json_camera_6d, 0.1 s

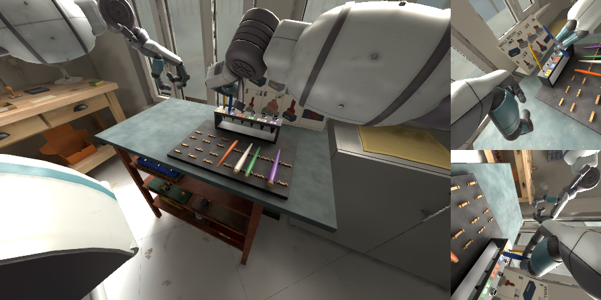R 19 -199 525, 35 4 94, -87 -35 34, 0, tips 21 45 153, 25 71 155, 9 56 79. L -206 -245 606, 0 77 63, -83 35 -43, 9, tips 24 -37 133, 27 -78 135, 9 -54 93. Camera 389, 0 -77 -64
{"right": {"position": [0.019, -0.199, 0.525], "rotation": [-0.341, 0.936, 0.086, -0.874, -0.349, 0.339], "gripper": 0.000, "thumb": [0.021, 0.045, 0.153], "index": [0.025, 0.071, 0.155], "middle": [0.009, 0.056, 0.079]}, "left": {"position": [-0.206, -0.245, 0.606], "rotation": [0.557, 0.528, -0.641, -0.830, 0.353, -0.431], "gripper": 0.009, "thumb": [0.024, -0.037, 0.133], "index": [0.027, -0.078, 0.135], "middle": [0.009, -0.054, 0.093]}}

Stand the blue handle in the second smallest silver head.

{"right": {"position": [0.024, -0.228, 0.547], "rotation": [-0.268, 0.914, 0.306, -0.879, -0.361, 0.310], "gripper": 0.000, "thumb": [0.023, 0.052, 0.151], "index": [0.026, 0.064, 0.152], "middle": [0.009, 0.055, 0.079]}, "left": {"position": [-0.206, -0.245, 0.606], "rotation": [0.557, 0.527, -0.641, -0.830, 0.353, -0.431], "gripper": 0.009, "thumb": [0.024, -0.037, 0.133], "index": [0.027, -0.078, 0.135], "middle": [0.009, -0.054, 0.093]}}
